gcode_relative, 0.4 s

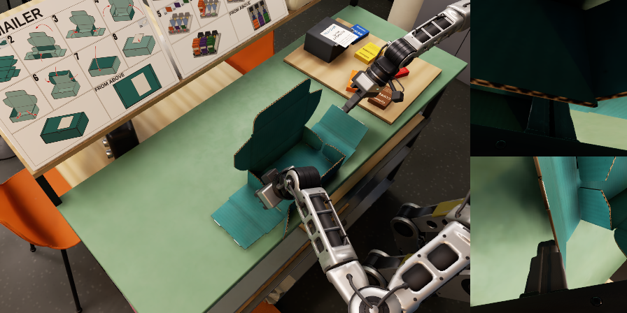R 454 1 69, 27 54 -80, 9 81 58, 0. L 482 342 19, 52 -5 -85, 10 99 0, 2. Base. Camera 183 797 925, 38 -44 -81, -76 -65 0

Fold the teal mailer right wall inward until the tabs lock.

T1 G91 G1 X-1.0 Y2.8 Z4.2 A1.8 B-1.2 C-1.1 S40.0
T2 G91 G1 X0.0 Y0.0 Z0.0 A0.0 B0.0 C0.0 S0.4
